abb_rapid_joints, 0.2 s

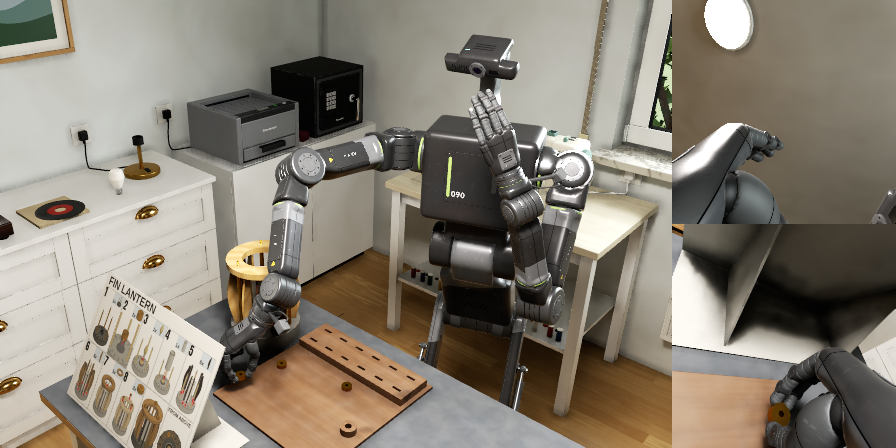R joints 97 30 -145 64 74 -46 104, 608 -393 893, 0 0 -100, 63 -78 0, 17, tips 15 29 124, 24 60 126, 7 62 126, -10 42 56, -22 41 51. L joints 28 -2 -18 136 -61 25 -167, 222 38 1453, -58 -62 53, -65 -4 -76, 96, tips 15 12 123, 21 -106 124, 4 -106 125, -13 -107 122, -28 -104 102. Torso joints 381. Base. Camera 1668 295 1885, -83 -35 -44, -39 92 0
T_ROB_R: MoveAbsJ [96.8,29.9,-145.2,64.2,74.0,-46.3,104.5], vmax, fine, tool0;
T_ROB_R: g_MoveTo 16.5;
T_ROB_R: Set_thumb [15.2,29.2,124.2];
T_ROB_R: Set_index [23.7,59.6,125.7];
T_ROB_R: Set_middle [6.8,61.8,125.8];
T_ROB_R: Set_ring [-10.3,42.0,56.3];
T_ROB_R: Set_little [-21.8,41.0,51.0];
T_ROB_L: MoveAbsJ [28.3,-2.2,-17.7,135.8,-60.8,25.1,-167.4], vmax, fine, tool0;
T_ROB_L: g_MoveTo 96.0;
T_ROB_L: Set_thumb [15.1,12.0,123.1];
T_ROB_L: Set_index [21.1,-105.7,124.2];
T_ROB_L: Set_middle [4.0,-106.2,125.3];
T_ROB_L: Set_ring [-12.5,-106.9,121.5];
T_ROB_L: Set_little [-28.1,-104.4,102.2];
Set_torso [381.5];
Set_base [0.0,0.0,0.0];

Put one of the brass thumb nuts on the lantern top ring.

T_ROB_R: MoveAbsJ [99.7,32.2,-142.4,67.2,73.0,-49.7,102.6], vmax, fine, tool0;
T_ROB_R: g_MoveTo 1.6;
T_ROB_R: Set_thumb [15.9,39.3,121.5];
T_ROB_R: Set_index [23.1,55.4,123.9];
T_ROB_R: Set_middle [6.4,55.8,123.5];
T_ROB_R: Set_ring [-10.1,41.9,56.5];
T_ROB_R: Set_little [-21.1,40.2,51.6];
T_ROB_L: MoveAbsJ [28.6,-2.0,-17.8,135.9,-61.0,24.8,-167.1], vmax, fine, tool0;
Set_torso [380.6];
Set_base [0.0,0.1,0.0];
